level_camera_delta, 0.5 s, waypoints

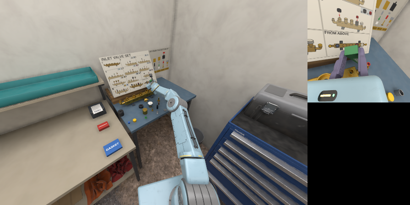R -13 472 957, -18 7 98, 84 -50 19, 29. Head -13 38. Camera 1460, 0 62 78, 100 0 0

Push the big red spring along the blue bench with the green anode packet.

R490436471494504511471 E500499
